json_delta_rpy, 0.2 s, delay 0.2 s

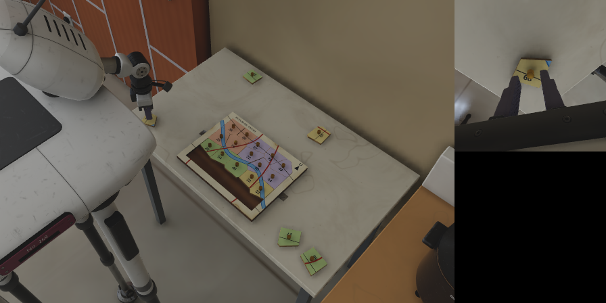R 512 298 43, 0 0 -100, -57 -82 0, 30. Base. Camera -13 -636 1223, 41 42 -81, 71 -71 -1

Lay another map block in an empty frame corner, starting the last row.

{"arm": {"position": {"x": -0.3, "y": 0.0, "z": -8.7}}}
